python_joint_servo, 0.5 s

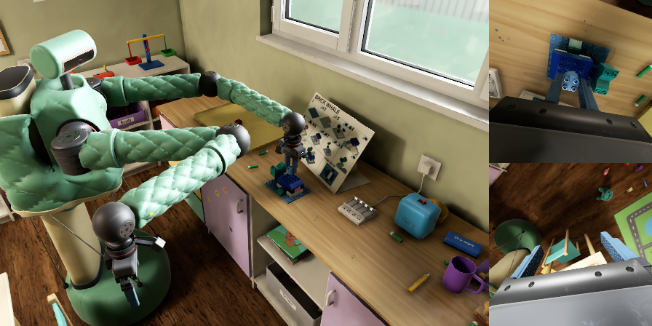R joints 95 13 77 124 80 97 43, 259 -763 959, 0 0 -100, 0 -100 0, 110. L joints 91 -3 -92 62 92 -88 -94, 860 -267 836, 0 0 -100, -36 93 0, 30. Torso joints 504. Camera 420 -1374 1712, 18 79 -58, 97 -24 -3
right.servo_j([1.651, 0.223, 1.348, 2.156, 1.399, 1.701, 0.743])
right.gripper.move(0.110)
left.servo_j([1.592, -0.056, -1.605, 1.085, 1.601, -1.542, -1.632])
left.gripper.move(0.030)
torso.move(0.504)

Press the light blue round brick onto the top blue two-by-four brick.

right.servo_j([1.651, 0.224, 1.349, 2.155, 1.399, 1.701, 0.744])
left.servo_j([1.584, -0.058, -1.608, 1.083, 1.595, -1.536, -1.632])
left.gripper.move(0.000)
